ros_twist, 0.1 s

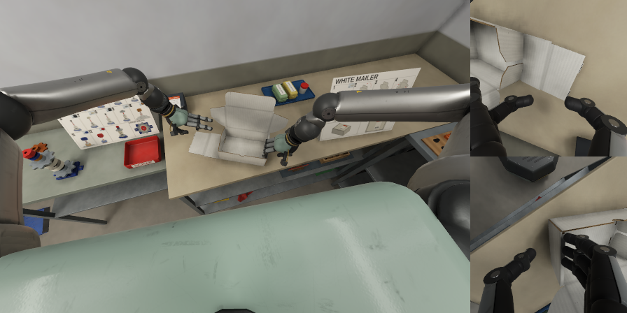R 418 -243 88, 20 18 -96, 34 91 24, 42, tips 0 -30 145, 23 32 147, 0 29 147, -23 28 146. L 596 100 99, -2 -40 -92, 17 90 -40, 45, tips 0 33 130, 23 -102 129, 0 -30 130, -23 -102 130. Base. Head -11 62. Camera 114 -11 696, 46 -9 -88, -18 -98 0

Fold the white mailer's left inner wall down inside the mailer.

right_twist: {linear: {x: 0.000, y: 0.000, z: 0.000}, angular: {x: 0.00, y: 0.00, z: 0.00}}
right_gripper: {position: 0.027}
right_thumb: {thumb_x: 0.000, thumb_y: 0.000, thumb_z: 0.000}
right_index: {index_x: 0.000, index_y: 0.000, index_z: 0.000}
right_middle: {middle_x: 0.000, middle_y: 0.000, middle_z: 0.000}
right_ring: {ring_x: 0.000, ring_y: 0.011, ring_z: 0.002}
left_twist: {linear: {x: 0.011, y: 0.015, z: -0.025}, angular: {x: 0.33, y: -0.32, z: -0.37}}
left_gripper: {position: 0.046}
left_thumb: {thumb_x: 0.000, thumb_y: 0.000, thumb_z: 0.000}
left_index: {index_x: 0.000, index_y: 0.000, index_z: 0.000}
left_middle: {middle_x: 0.000, middle_y: 0.000, middle_z: 0.000}
left_ring: {ring_x: 0.000, ring_y: 0.000, ring_z: 0.000}
cmd_vel: {linear: {x: 0.000, y: 0.000}, angular: {z: 0.00}}
head: {pan: 0.00, tilt: 0.00}
